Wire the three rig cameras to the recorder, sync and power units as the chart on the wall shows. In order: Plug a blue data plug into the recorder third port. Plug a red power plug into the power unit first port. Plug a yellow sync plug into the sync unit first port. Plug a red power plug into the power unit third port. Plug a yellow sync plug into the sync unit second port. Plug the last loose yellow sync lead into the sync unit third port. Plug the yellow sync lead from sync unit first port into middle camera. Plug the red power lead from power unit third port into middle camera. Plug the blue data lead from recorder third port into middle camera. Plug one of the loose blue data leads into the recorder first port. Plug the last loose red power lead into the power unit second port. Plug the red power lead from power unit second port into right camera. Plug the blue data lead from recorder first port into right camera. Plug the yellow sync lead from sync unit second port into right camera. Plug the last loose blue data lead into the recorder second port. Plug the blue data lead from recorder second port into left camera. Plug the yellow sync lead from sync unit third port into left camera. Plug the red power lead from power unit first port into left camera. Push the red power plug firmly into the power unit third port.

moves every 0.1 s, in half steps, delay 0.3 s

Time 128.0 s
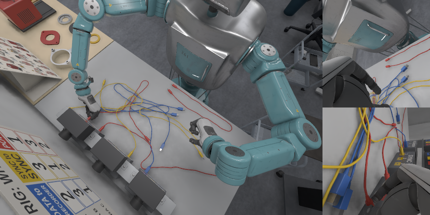C568 R410692311458580457580509440000t519536624i516557625m507545563e430607397 L529637278469595502494500400012t515472624i515434626m506457574e601612272

Rt500528487i506470484
R489500495
R493500497496508498500
R496500500494514495500
R499500502492516494500e489514528
R501500503492514494500
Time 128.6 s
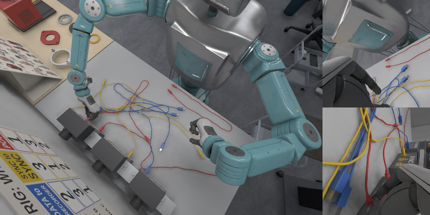C568 R409691310458580457580511441000t519536624i516557625m507545563e430607395 L529637278469595502494500400012t515472624i515434626m506457574e601612272

R501500503494510495500
R502500501
hold
hold
R501500503
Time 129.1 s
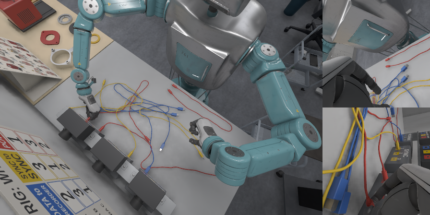C568 R410691311457580457574503432000t516536624i516557625m507545563e428609401 L528637278469595502494500400012t515472624i515434626m506457574e601611272

R503500504
hold
hold
R500500500
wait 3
Rt501518493i503481492
R501500503t500503499i500497499
Rt500499500i500501500
Rt500499500i500501500
Rt500498500i500501500
Rt501498500i500502500
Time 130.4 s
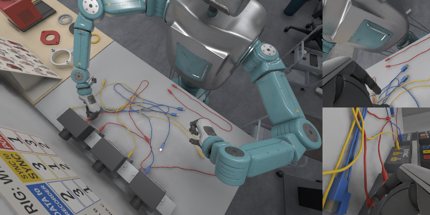C568 R410691311457580457573503432001t516535624i516558625m507545563e428609401 L528637278469595502494500400012t515472624i515434626m506457574e601611272

Rt501494500i500506499m500499503
Rt500495500
Rt499497500m500499507
Rm500499504
hold
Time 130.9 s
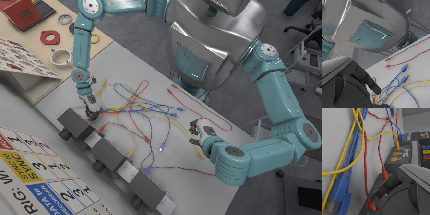C568 R410691311457580457573503432009t516530624i516563625m507544564e428609401 L528637278469595502494500400012t515472624i515434626m506457574e601611272

Rm499500502
hold
Rm500500502
R505492504499498502500m500500502
R512476521494496504500m500500502
R512462545487494509500m500500502
R504460575478488514500m500500502
R491472593473484516500
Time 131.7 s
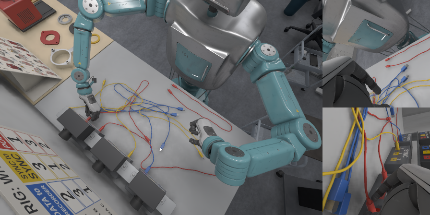C568 R410691311457580457574503433012t515528624i516566625m506543571e428609402 L528637278469595502494500400012t515472624i515434626m506457574e601611272

R475498599472484518500
R466520586474486517500
R468536558481490513500
R477538529489494508500
R489522510
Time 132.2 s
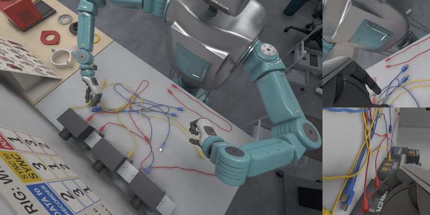C568 R410683328454566440579500439011t515528624i516566625m506543574e426614432 L528637278469595502494500400012t515472624i515434626m506457574e601611272

hold
R500500500
hold
R499508497498498499500
R493524492498492499500
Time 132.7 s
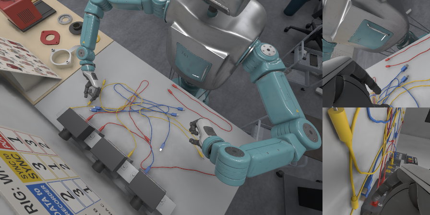C568 R404689338453555430583501445011t515528624i516566625m506543574e428624440 L528637278469595502494500400012t515472624i515434626m506457574e601611272

R490534489500488500500
R494534493500486500500
R498528499500490500500
R497520501
R500512500
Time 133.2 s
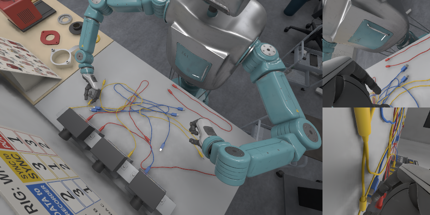C568 R403694336458554427587500450011t515528624i516566625m506543574e427627437 L528637278469595502494500400012t515472624i515434626m506457574e601611272

R500504500500500500500i499501500
Rt501511497i501490497m500500499
Rt503522493i503479493m500500497
Rt504527490i505474490m500500497
Rt502518493i503483493m500500497
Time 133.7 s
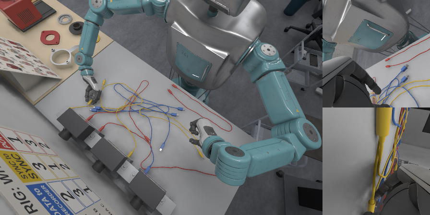C568 R403698336460554426588500453011t514528624i515566625m506543574e427630434 L528637278469595502494500400012t515472624i515434626m506457574e601611272

Rt502515495i500484494m500500497
Rt505515495m500500497
Rt507518494i501484494m500500497
hold
Rt505520492i502482493m500500497
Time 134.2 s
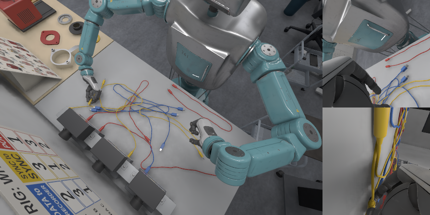C568 R403697336461554425588499453000t513537622i517558623m506543569e427630434 L528637278469595502494500400012t515472624i515434626m506457574e601611272

hold
hold
Rm500501498
hold
hold
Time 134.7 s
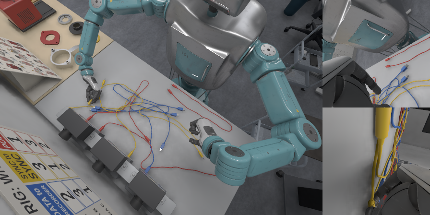C568 R403697337461554426588500453000t514537623i516558624m507543565e427630434 L528637278469595502494500400012t515472624i515434626m506457574e601611272

R500500500
R500492500
R501482498t505518493i503483493m500501499
R500472500t503511497i502490497
R500464500t502506498i501494498
R498464499
hold
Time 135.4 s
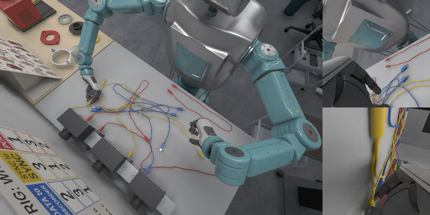C568 R403696336461554426588500453000t516537623i516559624m507545563e427628434 L528637278469595502494500400012t515472624i515434626m506457574e601611272

R500496500t501508498i501492498
hold
hold
hold
hold
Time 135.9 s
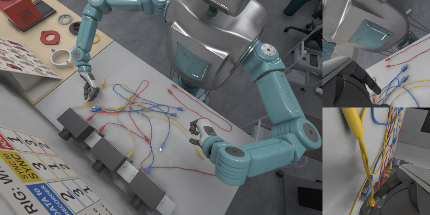C568 R403690336460554426588500453001t516536623i516559624m507545562e427625436 L528637278469595502494500400012t515472624i515434626m506457574e601611272

R517484492t501512496i502488496
R538470480i502487495
R565468466500502500500t500513496i502487495
R584476454500504500500t501513496
R595482445500504500500
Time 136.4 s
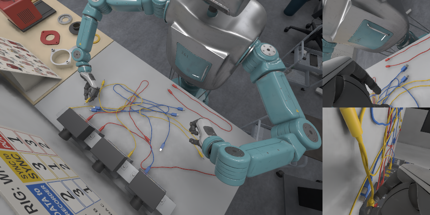C568 R404688336460554426588500453001t516537623i516559625m507545562e427624437 L528637278469595502494500400012t515472624i515434626m506457574e601611272

R596488442500504500500
R596494442500504500500
R595496439498504499500
R593500435498504499500
R590502432500504500500e505522420
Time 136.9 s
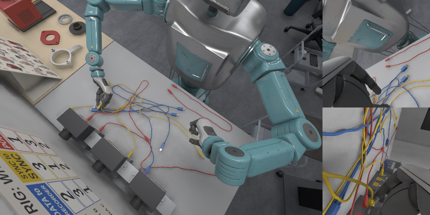C568 R426682324458554427587500450000t515537624i516559624m507545562e426621432 L528637278469595502494500400012t515472624i515434626m506457574e601611272

R586504426499504502500e511526412
R581510423499504502500
R571516416500504500500
R558522410498504499500t502517494i503484494
R536528411498504499500t502520492i503481492
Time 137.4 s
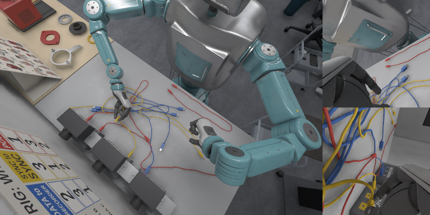C568 R448682308455554429585500447000t515537624i516559624m507545562e426625413 L528637278469595502494500400012t515472624i515434626m506457574e601611272

R513530417t502523490i504478490
R494526437500502500500t503526488i505475488
R484520459t504528486i506472486
R485508480t504529485i505470484
Rt504523490i505476489
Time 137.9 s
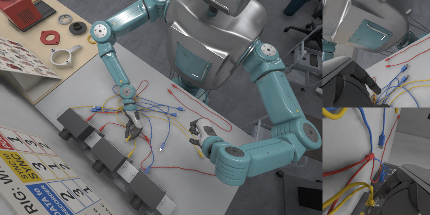C568 R462689283452553430583499443000t515537623i516559624m507545562e435633389 L528637278469595502494500400012t515472624i515434626m506457574e601611272

Rt502515494i503483493m500500499
Rt502511496i502487495
Rm500501500
R496502498500508500500m500500501
R495500496500514500500
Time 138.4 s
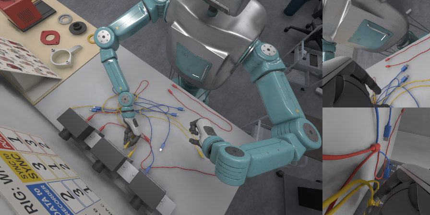C568 R460691277452553430582500443000t515538623i516559624m507545562e438635385 L528637278469595502494500400012t515472624i515434626m506457574e601611272

R496500494500510500500
R495500496
R492500494502500501500
R493500492503498504500
hold
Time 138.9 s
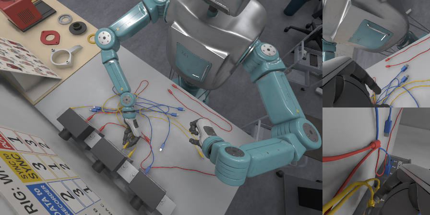C568 R459691277448553433578499438000t515537623i516559624m507545562e439636384 L528637278469595502494500400012t515472624i515434626m506457574e601611272

Rt503516494i503484494
Rt503520492i504481492
Rt503523490i504478490
R496498498t503526488i503475488
Rt504528487i502472486
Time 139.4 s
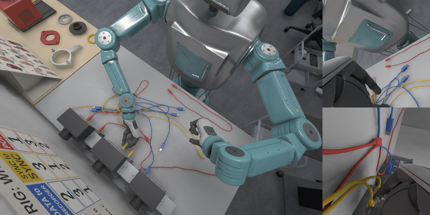C568 R458691276448554434579501439000t515537623i516558624m507545562e439634382 L528637278469595502494500400012t515472624i515434626m506457574e601611272

Rt505529486i504471485
R494500493503500504500
R492498489506500507500
R491498491
hold
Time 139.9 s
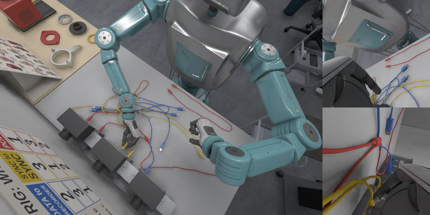C568 R458691276448554434579501439000t514537623i517558624m507545562e439634382 L528637278469595502494500400012t515472624i515434626m506457574e601611272

hold
hold
R494500495501502503500
R491500491504500506500
R487500490506500507500
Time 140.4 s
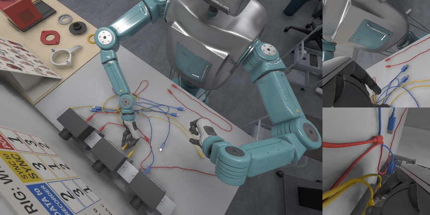C568 R458691275446554435579505439000t515538623i516558624m507545562e440632380 L528637278469595502494500400012t515472624i515434626m506457574e601611272

R487498490
hold
hold
R485500490502498505500
R482498487505496509500t503531485i506470484
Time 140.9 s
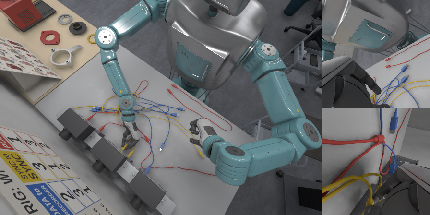C568 R458691274445554436579509439000t517538623i516558624m507545562e441629378 L529637278469595502494500400012t515472624i515434626m506457574e601611272

R482498487t502531484
R483500490
Rt503524487i506474485
hold
Rt500501500i500497499m500498511
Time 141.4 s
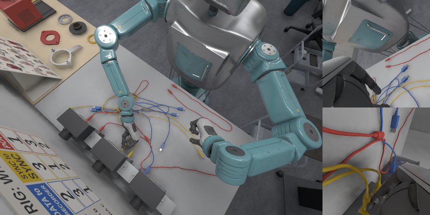C568 R457690273444553436580513441000t517543622i517554623m507545562e442625376 L529637278469595501494500400012t515472624i515434626m506457574e601611272

Rt502514494i503485493m500498508
R495510502501502498500t501504500i501495499m499500508
Rt500500501i500498500m500501501
Rt500499501i499499500
R496510500500500500500m500500499
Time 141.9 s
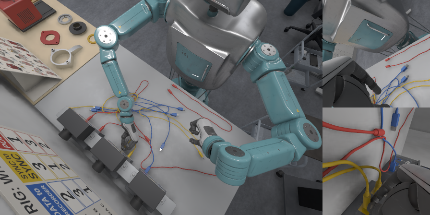C568 R456689272444553436580513441000t516545621i517555623m507543570e442625376 L528637278469595502494500400012t515472624i515434626m506457574e601611272

hold
hold
R498502499500500500500
hold
R498502499
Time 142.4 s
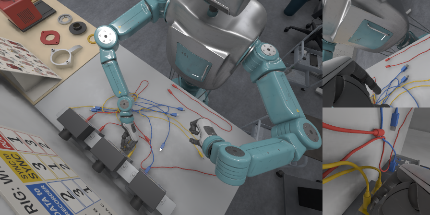C568 R456690272444553436580512441000t515544622i516556624m506544571e442626376 L528637278469595502494500400012t515472624i515434626m506457574e601611272

hold
hold
Rt501501500
R500500500
hold
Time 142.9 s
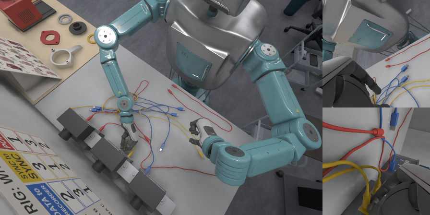C568 R456689272444553436580512441000t515543623i516556624m506544571e442626376 L528637278469595502494500400012t515472624i515434626m506457574e601611272

Ri501497499
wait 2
Rt500497500i499500500m500500501
Rt500490501i499505500m500500502
Rt500486502i499509501m500500502
Rt500488501i499509501m500500502
hold
Ri500502500m500500501
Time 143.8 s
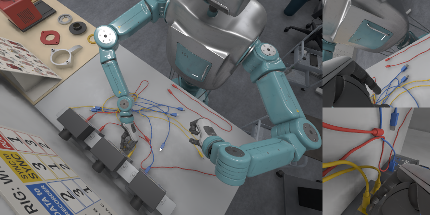C568 R456689272444553436580512441000t515540623i516557624m506544572e442626376 L528637278469595502494500400012t515472624i515434626m506457574e601611272

hold
hold
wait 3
R505510509497500496500
R508518517496500494500
R508516521495502491500
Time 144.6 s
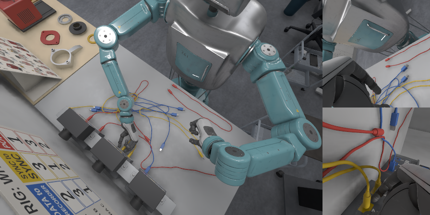C568 R456689272444553436580512441011t515528624i516565625m506544574e442626376 L528637278469595502494500400012t515472624i515434626m506457574e601611272

R510510520494502490500
R513508519493502492500
R512508517494500493500
R506504510495500496500
R503502504
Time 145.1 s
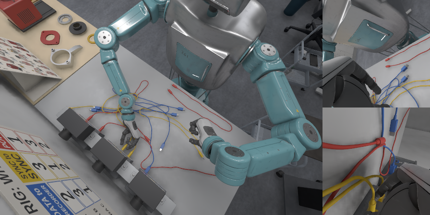C568 R458692276447554435580505440011t515528624i516565625m506544574e440633381 L528637278469595502494500400012t515472624i515434626m506457574e601611272

hold
hold
R501494498501502498500t500503500i500499500
R504490497t500505500i500496500
R504492497500502500500
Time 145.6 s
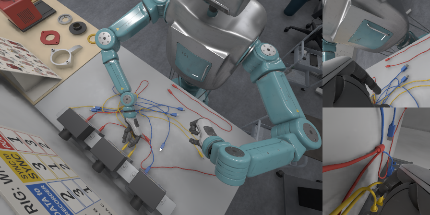C568 R460693278449554433580501439011t515528624i516565625m506544574e439637385 L528637278469595502494500400012t515472624i515434626m506457574e601611272

R501498498t500504500i500496500
Rt500503500i500496500
Rt500503500i500496500
Rt499503500i500496500
Rt500503500i501496500
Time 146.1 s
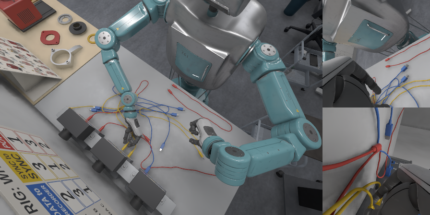C568 R460692278448554434579500438004t515534624i516561625m506544574e439636384 L528637278469595502494500400012t515472624i515434626m506457574e601611272

Rt500504500i501495500
Rt500504500i500501500
Rt500503499i500495498
Rt501512495i502486494m500500497
Rt502521491i504477490
